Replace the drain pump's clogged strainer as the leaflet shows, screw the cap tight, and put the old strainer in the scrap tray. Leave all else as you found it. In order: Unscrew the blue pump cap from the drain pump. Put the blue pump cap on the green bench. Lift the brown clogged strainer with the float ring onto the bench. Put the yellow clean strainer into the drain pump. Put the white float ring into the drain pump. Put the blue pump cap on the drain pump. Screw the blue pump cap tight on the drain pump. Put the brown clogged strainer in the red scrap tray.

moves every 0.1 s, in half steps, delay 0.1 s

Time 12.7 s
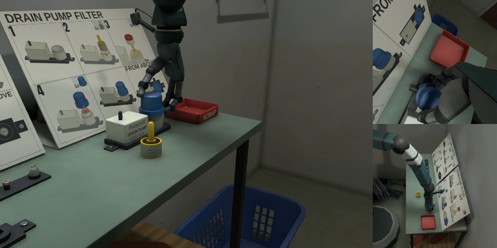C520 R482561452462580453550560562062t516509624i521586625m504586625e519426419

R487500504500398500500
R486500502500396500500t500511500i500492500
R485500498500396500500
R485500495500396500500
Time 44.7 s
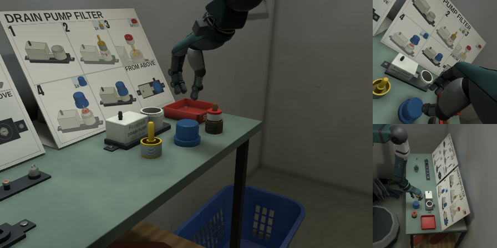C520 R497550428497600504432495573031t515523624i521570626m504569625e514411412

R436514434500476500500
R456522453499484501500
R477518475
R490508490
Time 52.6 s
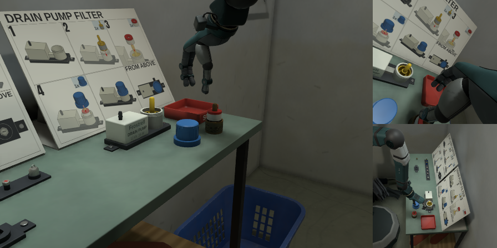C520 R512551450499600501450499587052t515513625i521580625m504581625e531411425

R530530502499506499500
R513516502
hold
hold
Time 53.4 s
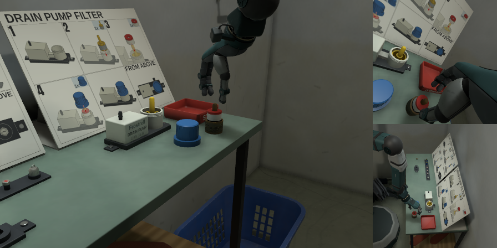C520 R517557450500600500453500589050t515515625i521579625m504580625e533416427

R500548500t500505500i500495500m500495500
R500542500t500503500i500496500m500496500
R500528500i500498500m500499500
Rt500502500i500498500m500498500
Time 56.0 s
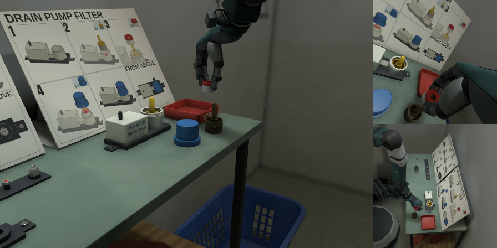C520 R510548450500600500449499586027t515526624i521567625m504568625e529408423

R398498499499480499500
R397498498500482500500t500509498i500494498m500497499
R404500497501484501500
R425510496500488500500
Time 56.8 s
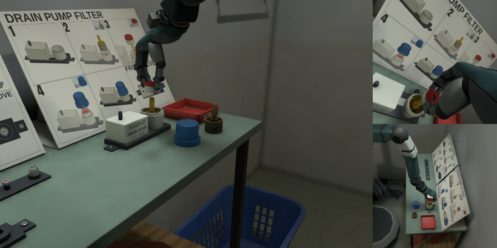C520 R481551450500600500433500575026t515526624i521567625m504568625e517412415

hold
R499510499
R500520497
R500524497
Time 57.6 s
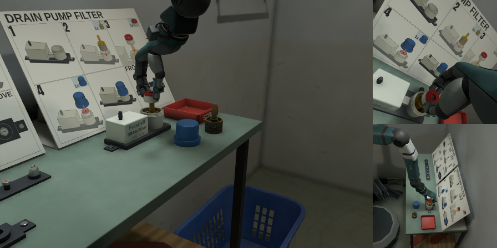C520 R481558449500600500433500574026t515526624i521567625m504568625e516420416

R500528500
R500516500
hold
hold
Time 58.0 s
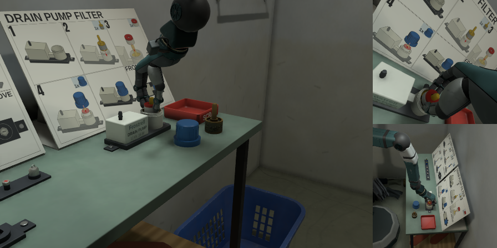C520 R481563449500600500433500574026t515526624i521567625m504568625e515424416

hold
Rt501505499i500497500m500498500
R501498501t499500500i500499500m500499500
R501496501t500498500i500502500m500502500
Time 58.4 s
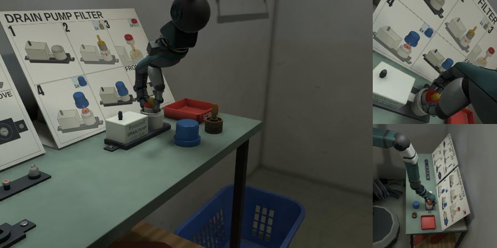C520 R481562449500600500433500574028t515526624i521568625m504569625e515424416

R500492500t500496500i500504500m500504500
R500476500t500489500i500511500m500511500
R503456497t500480500i500520500m500518500
R515444489m500516500
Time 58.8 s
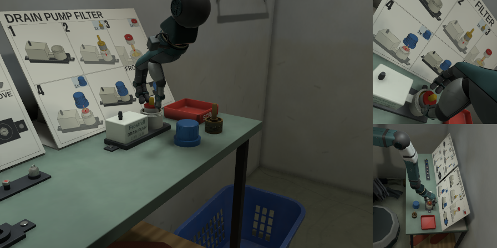C520 R481558449500600500433500575051t515514624i521579626m504580625e516419416

R529446476500502500500
R551464458
R570488443500504500500
R576514438500504500500
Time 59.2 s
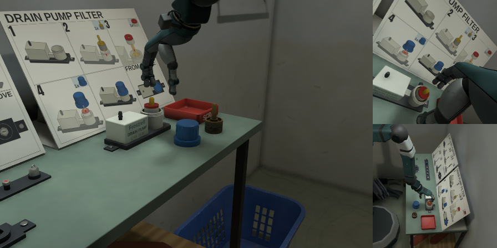C520 R491550441500600500435499576070t515504624i521589625m504590625e518410415

R568532444499504499500
R548548463499504499500
R526552481
R509534492
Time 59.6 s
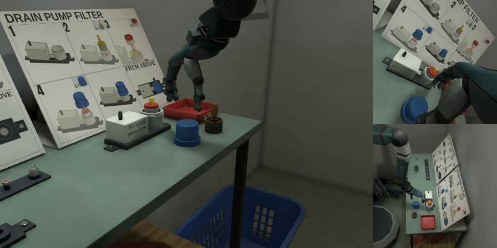C520 R501558433500600500436500577071t515504624i521589625m504590625e518418418

R503512497
hold
hold
R500520500t500506500i500494500m500495500
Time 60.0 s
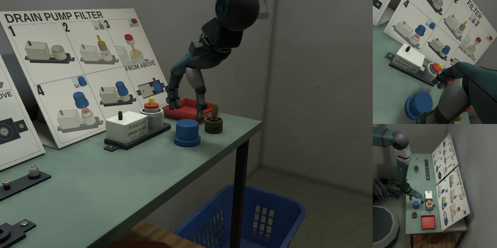C520 R501560433500600500436500577071t515504624i521589625m504590625e518419418

R501538499
R501546499t500506500i500494500m500495500
R500542500t500505500i500496500m500495500
R500526500t500502500i500498500m500499500
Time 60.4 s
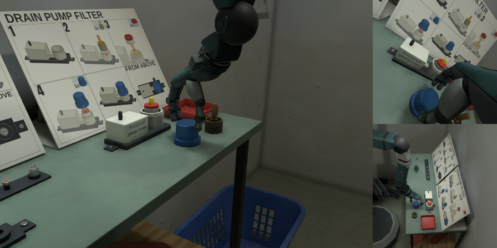C520 R501568433500600500436500577057t515511624i521582625m504583625e518428418

R500510500t501507500i500495500m500498500
Rt500502500i500498500
Rt500508500i500494500m500496500
Rt500504500m500495500
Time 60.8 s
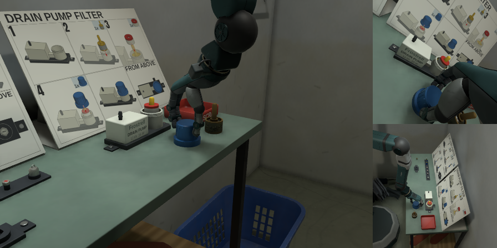C520 R501569433500600500436500577049t515516624i521578625m504581625e518429418

Rt500504500i500495500m500495500
Rt500498500i499500500m500495500
Ri500501500m500495500
Rm500495500
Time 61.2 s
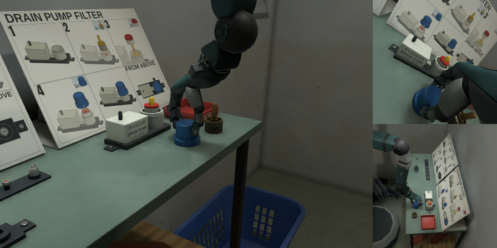C520 R501569433500600500436500577044t515516624i521576625m504575625e518429418

Rt500504500i500498500m501500500
Rt501511499i500493499m500499499
Rt501517497i500490498m500497498
R500496500i500491498m500495498
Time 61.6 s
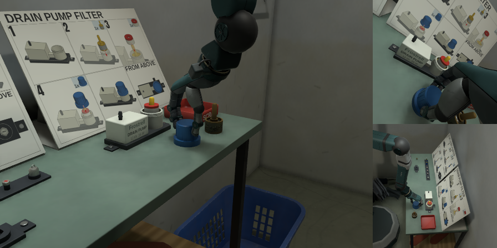C520 R501569433500600500436500577041t516519624i521574625m504575625e518429418

R500476500t500516497i499490498m500493499
R500452500
R500426500
R499408501t501515497
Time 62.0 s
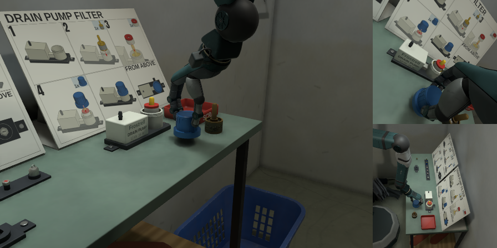C520 R501560433500600500436500577040t515519624i521574625m504574625e518420418

R487408512
R472422523500498500500
R449450542500496500500
R432474556500496500500
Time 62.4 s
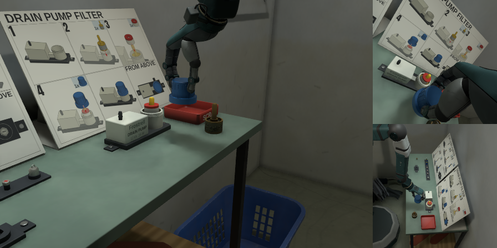C520 R496545437500600500435500576040t515519624i521573625m504574625e520404415

R424490562500496500500
R430500557
R450514541500498500500
R471524524500498500500
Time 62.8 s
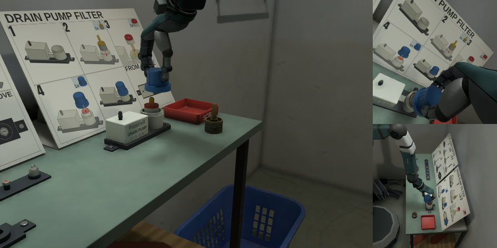C520 R482545449500600500434500575040t515519624i521573625m504574625e518406414

R487520509
hold
hold
R501500499
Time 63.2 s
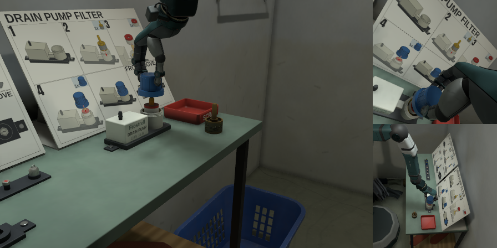C520 R480547450500600500433500575040t515519624i521573625m504574625e517409414

R501502499
R501514499503496500500
R502528496504494499500
R502540496504494499500
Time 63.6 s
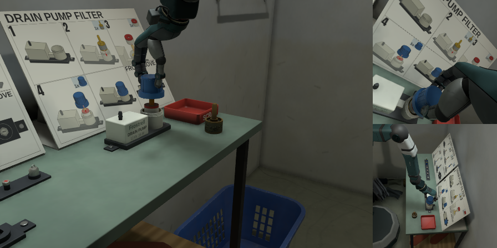C520 R481550449500600502432499573040t515519624i521573625m504574625e517412415

R500542497
R500534500
R500522500
R500510500
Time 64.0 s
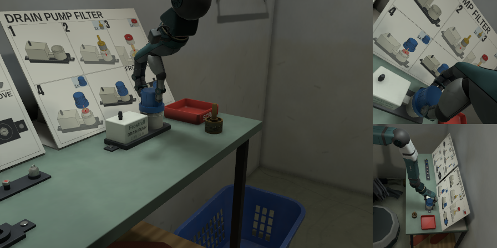C520 R481557449501600503431499572040t515519624i521573625m504574625e516419415

R501504499
hold
hold
R500502500499500499500t500507499i500495499m500496499
R500502500497498497500t500499500i500499500m500499500
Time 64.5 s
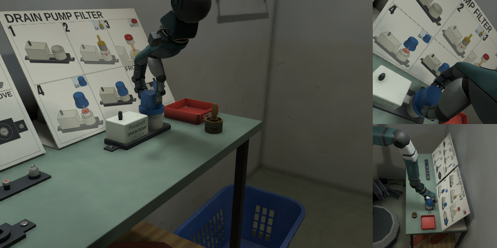C520 R480558449501600502431499572040t515519624i521574625m503575626e516419415

Rt500498500i500502500m500502500
R500500500500498497500t500496500i500504500m500504500
R500500500500498497500t500490500i500511500m500511500
R500500500500498497500t500484500i500518500m501518499
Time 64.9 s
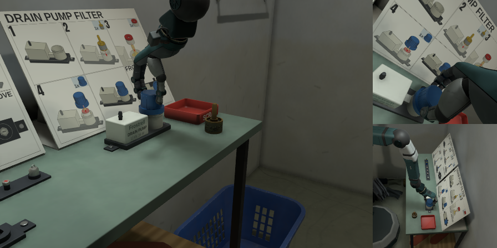C520 R481558449503600502430501571051t515514624i521579625m503580626e516419415

R500500500499498496500i500513500m501513499
R499500501499496496500t500493500
R497498503497492491500m500501500
R497498503496486484500
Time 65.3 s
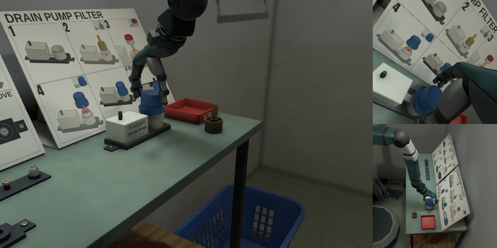C520 R481558449507600501428504569077t515501624i521592625m504593625e515419415

R494500505492474471500
R491502505487460460500
R490504504482450454500
R490506501477446455500
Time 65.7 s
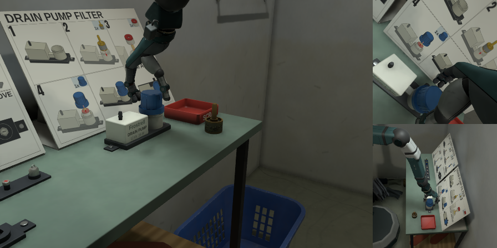C520 R480558450532595498416529547077t515501624i521592625m504593625e514419414

R492508500477444458500
R492508497476446462500
R496508496478454471500
R497508494484466480500
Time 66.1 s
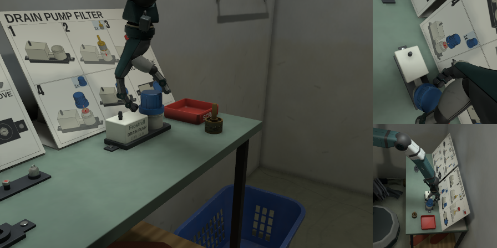C520 R480559450556583500418556507077t515501624i521592625m504593625e512429413

R499504496490480490500
hold
R500500500499500499500
hold
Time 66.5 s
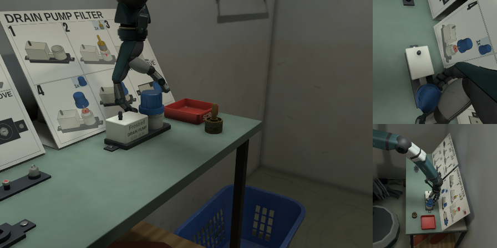C520 R479560449560580502420560498077t515501624i521592625m504593625e512433413

hold
Rt500505500i500494500m500495500
hold
Rt500505500i500494500m500495500
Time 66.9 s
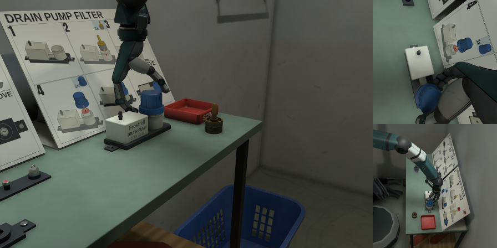C520 R479560449560580502420560498069t515505624i521588625m504589625e512433413

Rt500505500i500494500m500495500
Rt500505500i500499500m500495500
Rt500499500m500495500
R503500500t500506500i500495500m500499500
Rt501519499i500486500m500495500
R501500501500504500500
R501500504500522500500t501519498i499486499m500493499
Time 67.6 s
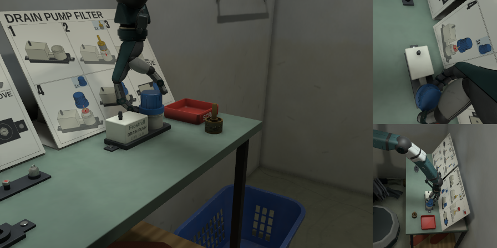C520 R479560449560580502420560498062t515508624i521585625m504585625e512433413

R501502507500544500500t501520498i499486499m500493499
R504502510500572500500t501521498i499485499m500492499
R504502513500592500500
R508502514500604500500t502522498i499484499
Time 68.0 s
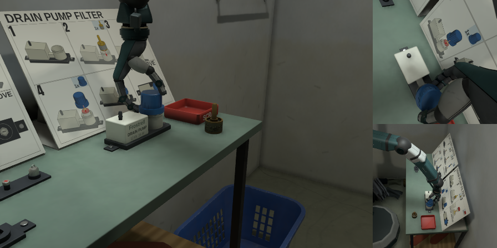C520 R479560450556580479425560528061t515509624i521585625m504585625e514434415

R509502513500606500500
R512502510500606500500t502524497i499484498
R514502509500606500500t502526497i499483498m500492499
R515502505499604499500
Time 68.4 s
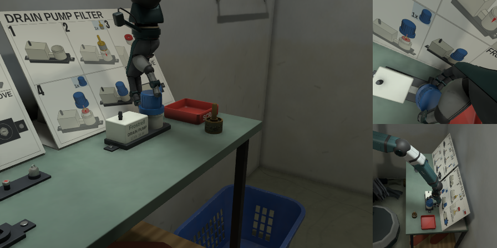C520 R480560451527580447464560572060t515509625i521584626m504584625e517432418

R517502503499602499500t502528496i499482498
R516502499500602500500
R514500498500600500500t502530495i499481497m501491498
R514502495499598499500
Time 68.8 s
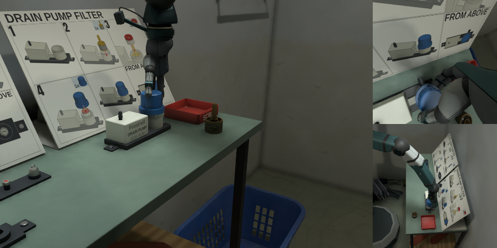C520 R481560452483580443521560577060t515509625i521584625m504584625e519427419

R513502493499598499500t503532494i499479497m501490498
R512500492499598499500
R509500489500594500500
R506502489500592500500
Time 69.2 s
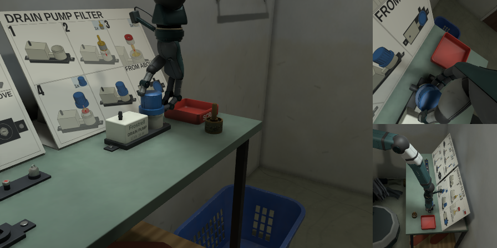C520 R482560451450580466566560545059t515509625i521583625m504583625e519423419

R505502487500590500500
R502500490499574499500
R502500493499554499500
R500502497500530500500
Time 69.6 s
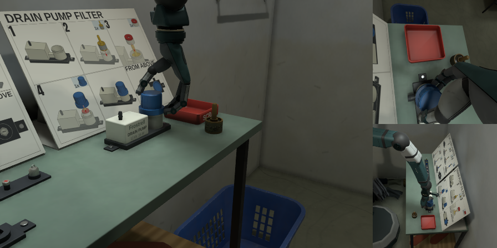C520 R483560450440580498580560502059t515509625i521583625m504583625e517422417

Rt504533494
hold
hold
Rt502517498i499490499m500495499
R499500501501498501500t499500500i500499500m500499500
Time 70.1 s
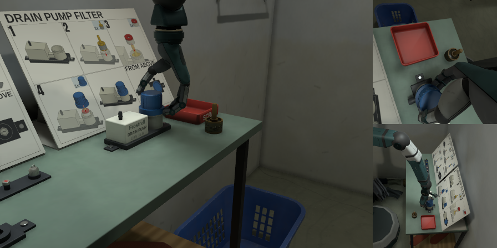C520 R483560450440580504580560495060t514509625i521583625m504583625e517421417

R499500501501496501500t500498500i500502500m500502500
R499500501500492500500t500496500i500504500m500504500
R498500504500480500500t500494500i500507500m500507500
R500502506500466500500t501496500i500506500m500508500
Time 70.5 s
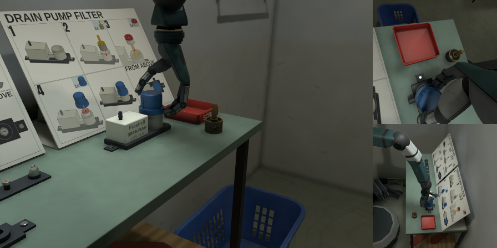C520 R483560451440580499580560501069t514504625i521588625m504588625e517422417

R500502508500442500500t501498500i500502500m500503500
R497500511500420500500t501501500m500499500
R494498511501410501500t500501500
R490500510501406501500
